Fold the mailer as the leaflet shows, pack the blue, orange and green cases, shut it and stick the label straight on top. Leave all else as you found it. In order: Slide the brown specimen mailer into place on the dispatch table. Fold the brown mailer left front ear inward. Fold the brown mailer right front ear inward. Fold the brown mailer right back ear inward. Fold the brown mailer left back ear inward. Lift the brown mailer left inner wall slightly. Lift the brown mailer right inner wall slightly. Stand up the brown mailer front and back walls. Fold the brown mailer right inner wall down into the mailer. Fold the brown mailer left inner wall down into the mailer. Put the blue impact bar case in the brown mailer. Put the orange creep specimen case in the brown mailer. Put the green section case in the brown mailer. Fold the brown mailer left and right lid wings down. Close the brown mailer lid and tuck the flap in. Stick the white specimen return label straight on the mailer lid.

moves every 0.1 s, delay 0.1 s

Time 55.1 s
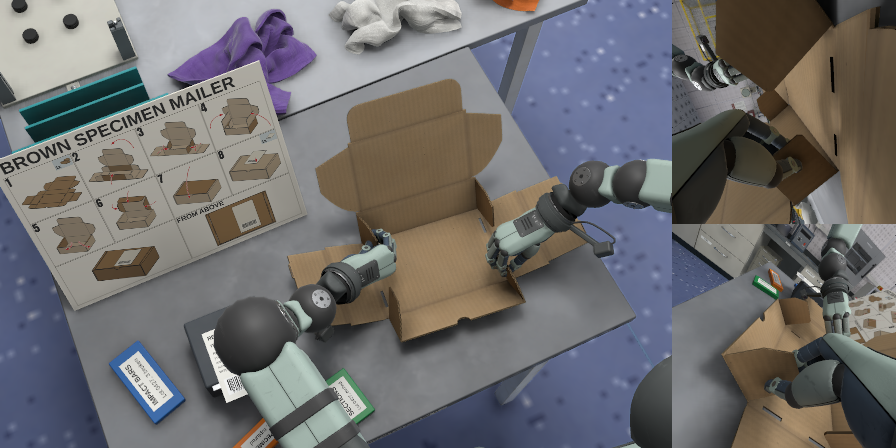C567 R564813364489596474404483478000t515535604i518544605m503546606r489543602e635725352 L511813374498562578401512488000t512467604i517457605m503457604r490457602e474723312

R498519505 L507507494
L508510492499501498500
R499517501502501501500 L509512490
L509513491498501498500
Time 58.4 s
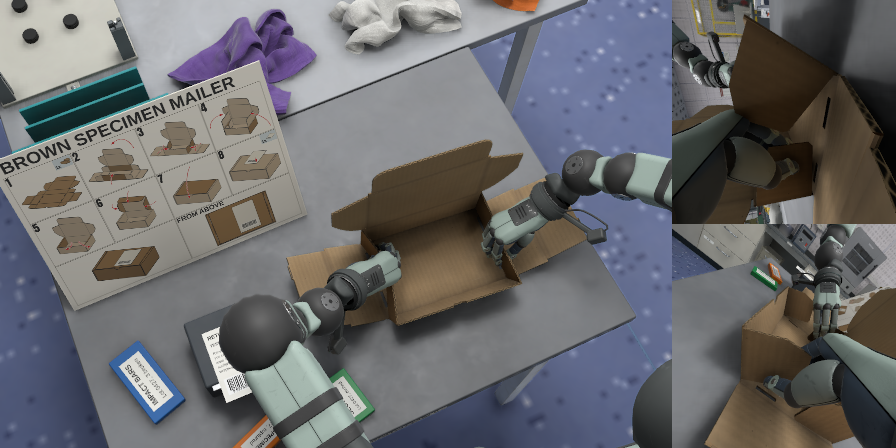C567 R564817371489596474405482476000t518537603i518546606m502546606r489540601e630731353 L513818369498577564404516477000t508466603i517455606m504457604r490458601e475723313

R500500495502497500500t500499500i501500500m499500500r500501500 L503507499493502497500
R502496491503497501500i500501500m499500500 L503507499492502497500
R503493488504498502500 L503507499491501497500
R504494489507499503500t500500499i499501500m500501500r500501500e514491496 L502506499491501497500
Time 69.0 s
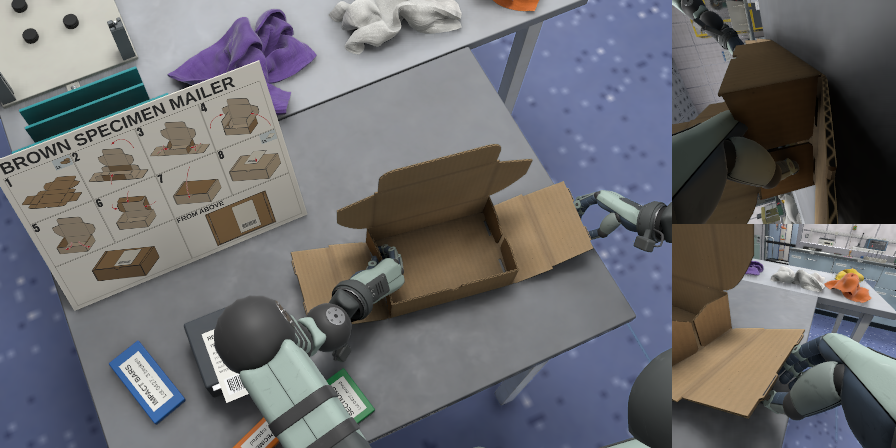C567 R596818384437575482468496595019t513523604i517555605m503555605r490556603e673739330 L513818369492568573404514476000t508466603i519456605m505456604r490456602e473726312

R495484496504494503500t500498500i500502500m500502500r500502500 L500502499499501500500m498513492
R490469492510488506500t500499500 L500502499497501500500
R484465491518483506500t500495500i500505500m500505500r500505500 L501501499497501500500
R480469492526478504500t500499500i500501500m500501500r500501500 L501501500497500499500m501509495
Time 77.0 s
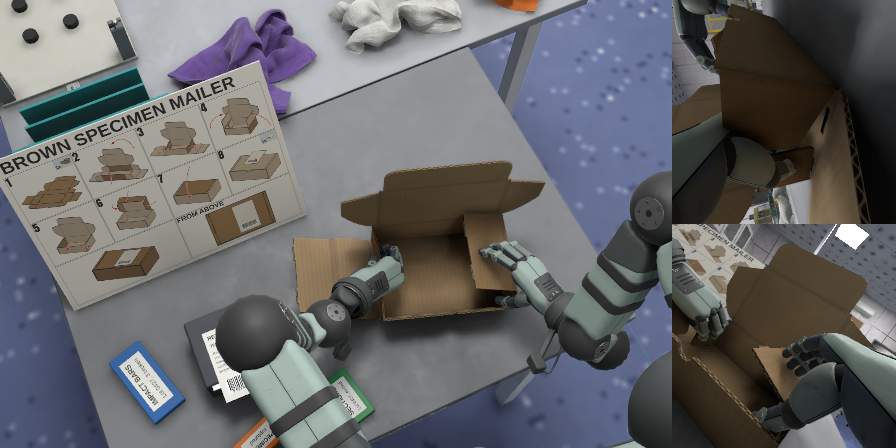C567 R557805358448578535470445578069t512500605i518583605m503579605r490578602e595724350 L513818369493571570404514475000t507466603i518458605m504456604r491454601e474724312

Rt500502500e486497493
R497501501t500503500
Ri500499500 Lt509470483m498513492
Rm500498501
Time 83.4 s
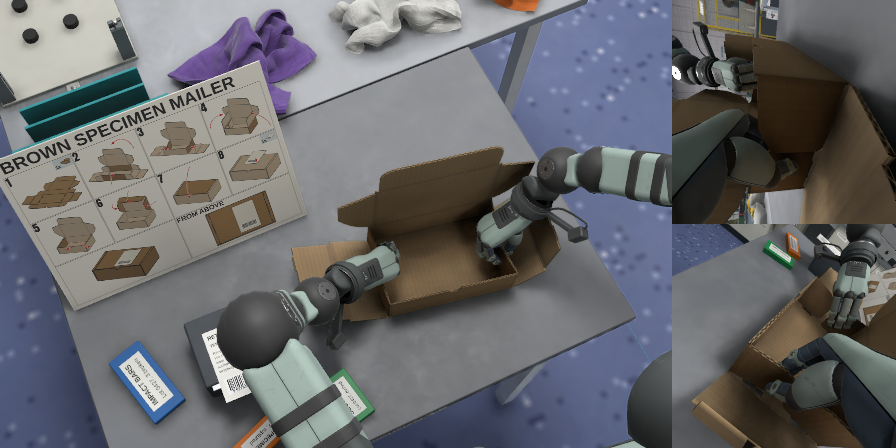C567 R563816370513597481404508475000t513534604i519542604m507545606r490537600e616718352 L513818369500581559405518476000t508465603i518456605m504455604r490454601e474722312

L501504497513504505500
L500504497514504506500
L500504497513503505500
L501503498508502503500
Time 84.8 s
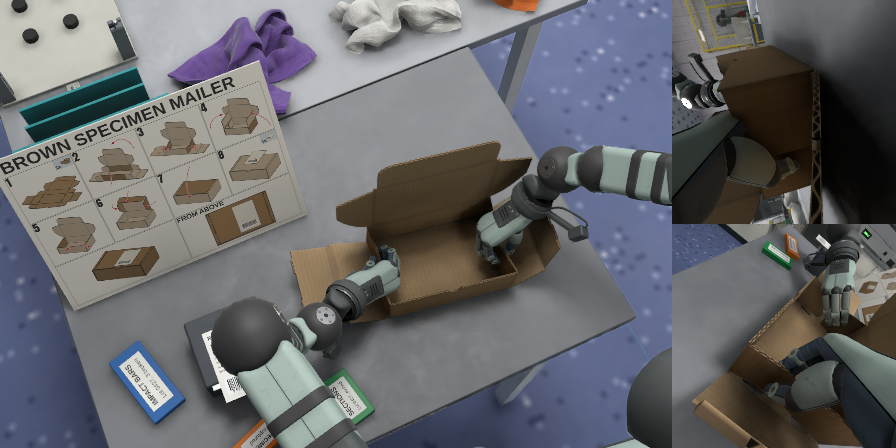C567 R562816371512597481403507475002t513531604i519545604m505548607r491538600e616718352 L512818369497565576402514484000t509465603i518456606m504456604r491454601e473727312

Rt500494500i500506500m500506499r499511502
Rt500495500i500508500m499506498r500512502
Rr499515501
R500499499i499503501m498501500
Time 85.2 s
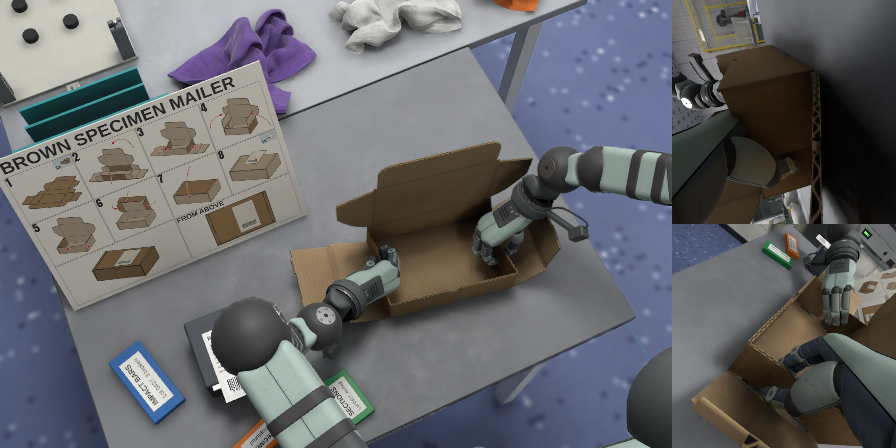C567 R563816371512597481403507475012t513527604i519551604m505553605r490548602e616718352 L512818369497565576402515484000t509465603i518456606m504455604r491454601e472727312

R499496499t500496500i499504501m499503500r499507500
R500489499t500496500
R500474500i500503500
R501459501r500500501 L500504499502501502500
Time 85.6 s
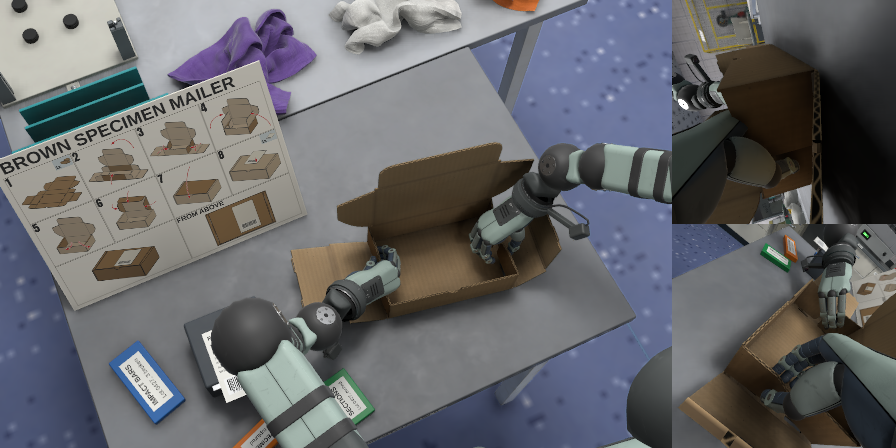C567 R562813371512597481403507475019t512524604i518555605m504556605r489557602e616716352 L512818369498565576402515484000t509465603i518456606m504455604r491454601e473727312

R504453503t500496500i500504500m500504500r500503501
R509455505t500493500i500507500m500507500r500506500
R514458507501500506500t500490500i500510500m500510500r500510500
R519462507501500514500t500488500i500511500m500511500r500511500e541493492
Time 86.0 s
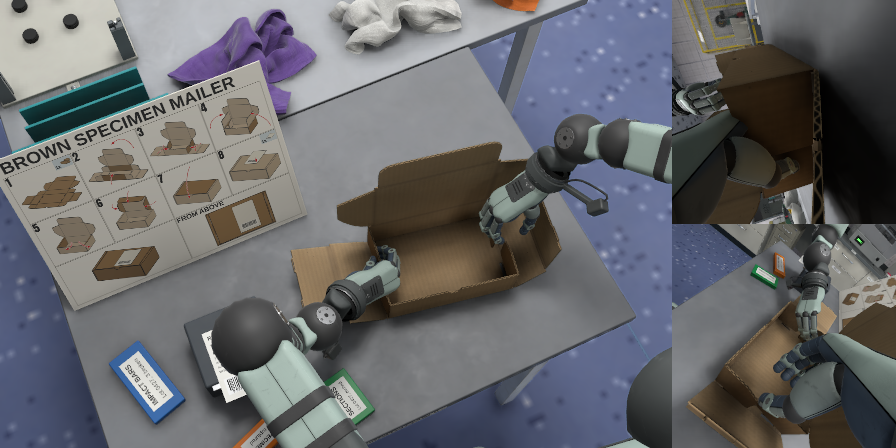C567 R565794373511598482403506475029t512519604i518560605m504561605r489561602e621705347 L512818369497565576402514484000t509465603i518456606m504455604r491454601e473726312

R530476510502501522500t500490500i500510500m500509500r500510500e557510494
R539490513503501528500i500506500 L501505499t508470483m500513492
R544504515503501531500
R542513515503500531500
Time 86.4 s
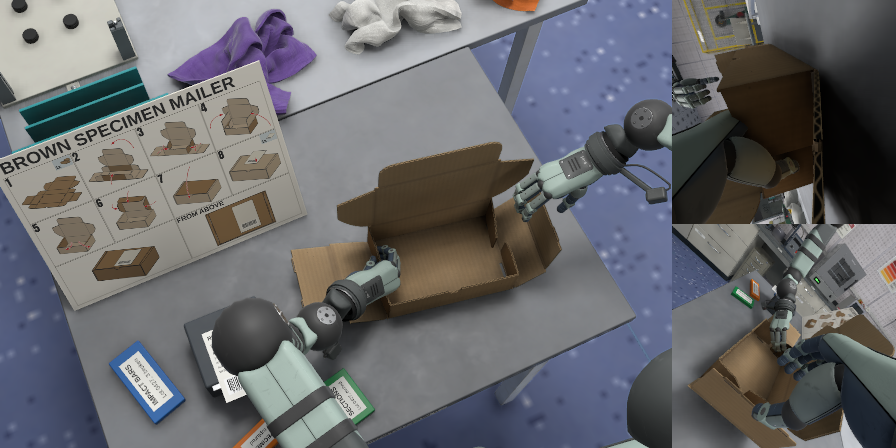C567 R577785378476596486407473476050t512508604i518571605m504571605r489572602e643707343 L512818369497565576402514484000t509465603i518456606m505455604r490454601e473726312

R530522511503500527500
R516527507503501522500 Lm499514491
R509528505502501520500
R506520503501501513500
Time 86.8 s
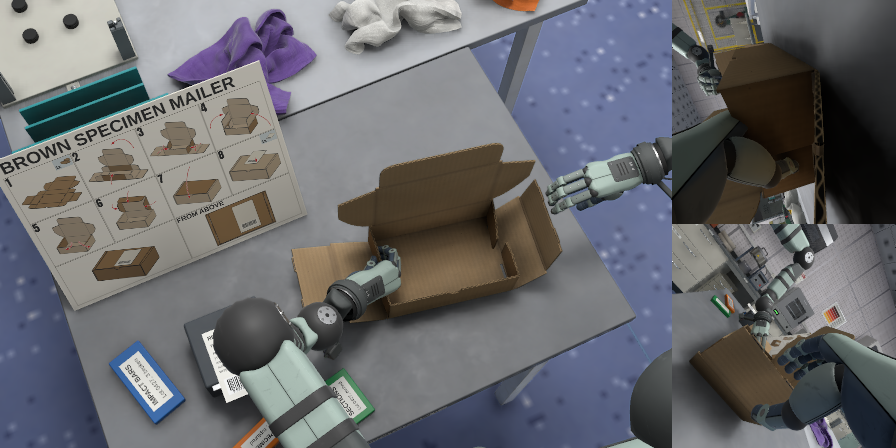C567 R587794383442581491423442474051t512507604i518571605m504571605r489572602e658730342 L512818369497565576402514485000t509465603i518456605m505456604r490454601e473727312

R503510500500501505500
R499500498500500501500
R498499498 Lt508470483m500513492
hold
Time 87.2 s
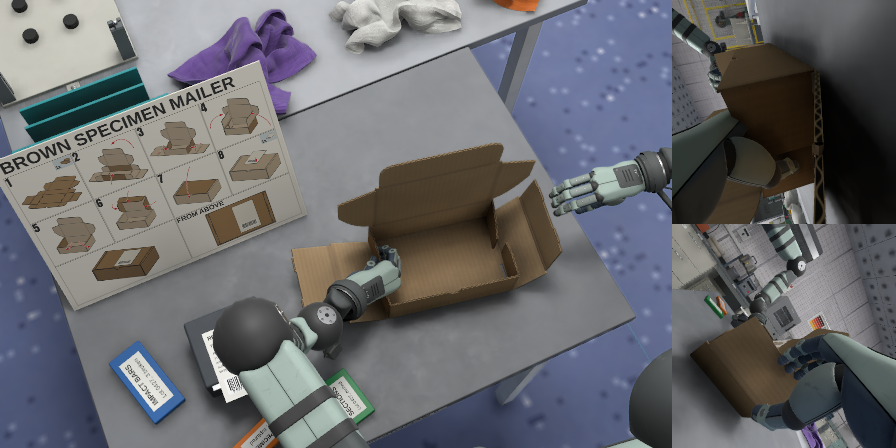C567 R589798383435576492428436474051t512507604i518571605m504571605r489572602e659741342 L512818369497565576402514485000t508465603i518456605m504456604r490454601e473727312

hold
R489510494499500508500
R479520489498500515500
R474522489499500513500
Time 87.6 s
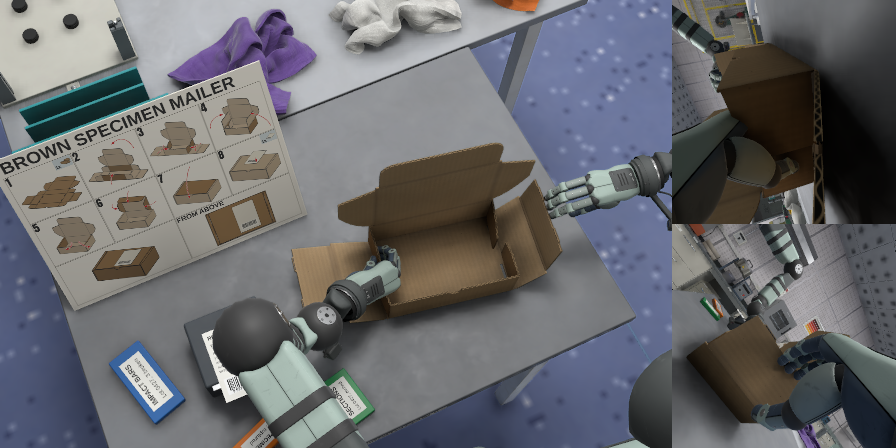C567 R586800382430571491433430475051t512507604i518571605m504571605r489572602e659745342 L512818369497565576402514485000t508465603i518456605m504455604r490454601e473727312

R470514491501500507500
R469508491501500503500
R472504491
R477498494502500499500
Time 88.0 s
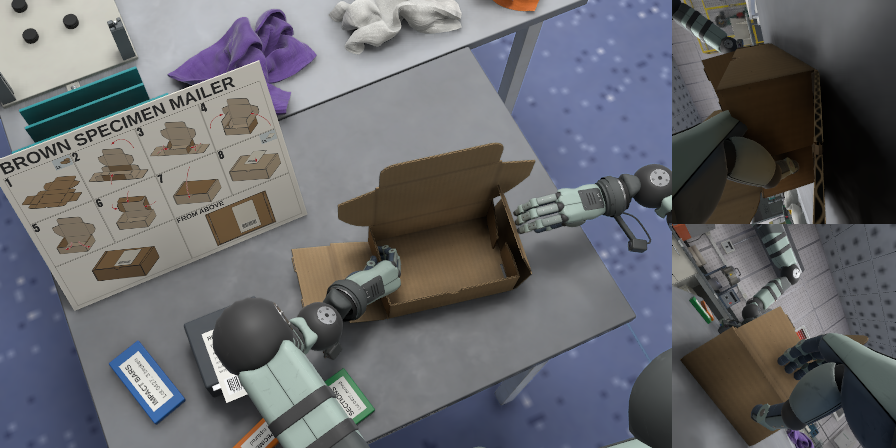C567 R573806379423563491440424475051t512507604i518572605m504571605r489572602e653756343 L512818369497565576402514485000t508465603i518456605m504455604r490454601e473727312

R480493495505501496500
R481491496508502491500
R481494495511503486500
R481501495513505483500i500501500
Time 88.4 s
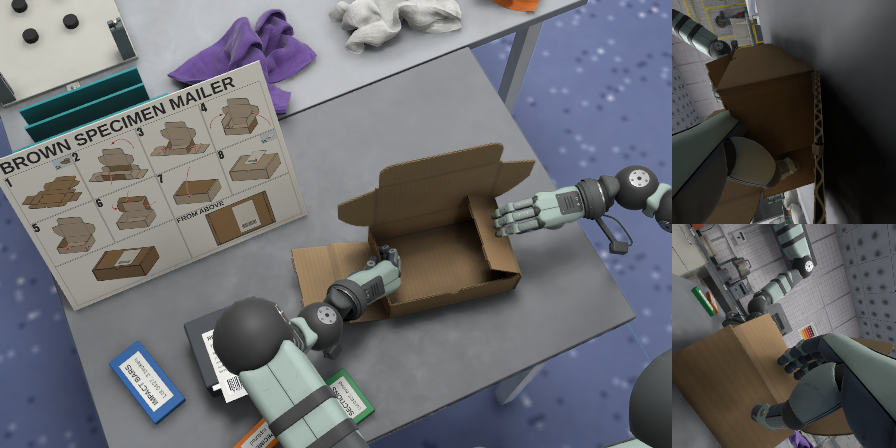C567 R565804377429570498434432470051t512507604i518571605m504571605r489572602e650748347 L512818369497565576402514485000t508465603i518456605m504456604r490454601e473727312

R484507496513505483500
R491507497508503489500
hold
hold
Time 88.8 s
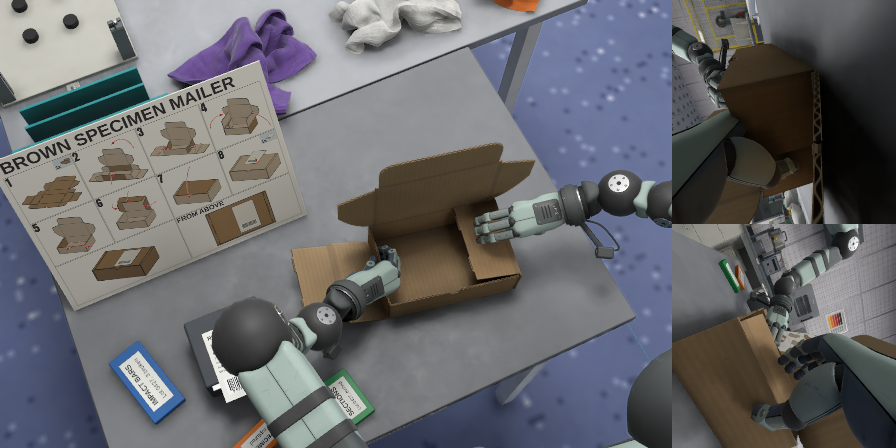C567 R560806376444582512420450466052t512507604i517572605m504571605r489572602e645733349 L512818369497565576402514485000t508465603i518456605m504455604r490454601e473727312

hold
hold
R496507499506504491500i500499500
R494515499510507482500
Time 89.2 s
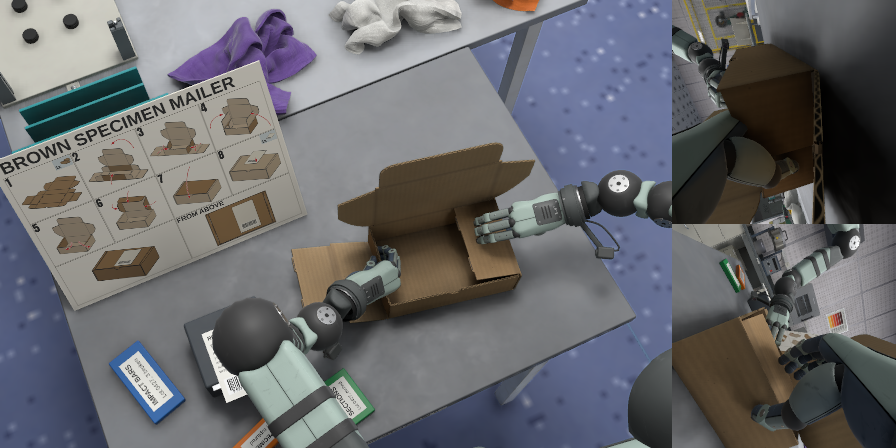C567 R560807377445582513420451466052t512507604i518573605m504571605r489572602e645733349 L512818369497565576402514485000t508465603i518456605m504456604r490454601e473727312

R497519500510507479500i500498500
R501519503507507482500t500503500i500499500m500499500r500498500e484488503
R503513503508506489500t500505500m500495500r500495500e492493501
R503506501511504494500t501509500i500495500m500498500r500494500
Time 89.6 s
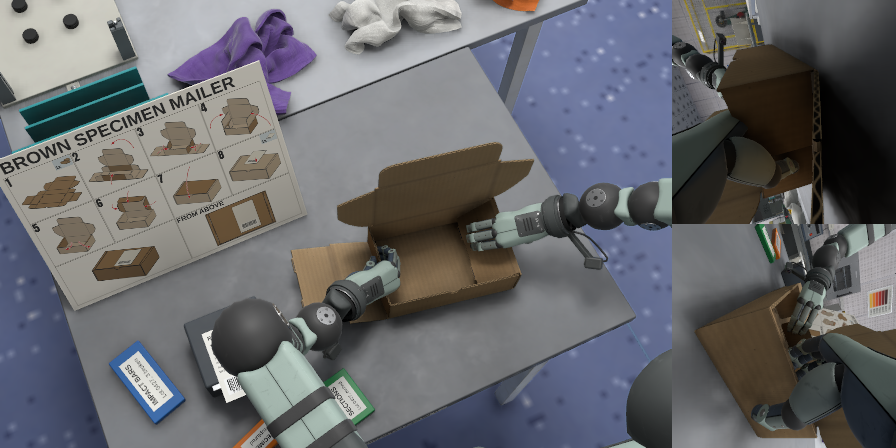C567 R560814378471591529407479470051t512508604i517573605m504571605r489571602e639724351 L512818369497565576402514484000t508465603i518456605m504456604r490454601e473727312

R502502500513503496500
R501501500513503497500t500506500i500493500m500498500r500496500
R502501500512504498500t500505500i500493500m500497500r500496500
R502502501513504498500i500493500
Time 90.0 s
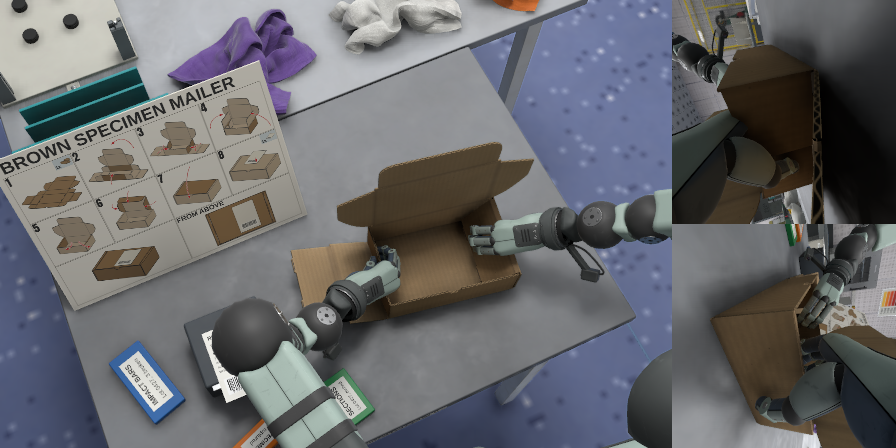C567 R561815378477586546405490472041t513516604i518571605m504568605r489566602e637722350 L512818369497565576402514484000t508465603i518456605m504456604r490454601e473727312

R502502501513503497500t500504499i500493500m500497500r500497500
R501502500512503497500t500503499i499493500m500497500r500497500
R501501500507501500500t500503500i499493500m500497500r500497500 Lt507470483m500514491
R501500501502499502500t500503500i499493500m500497500r500497500
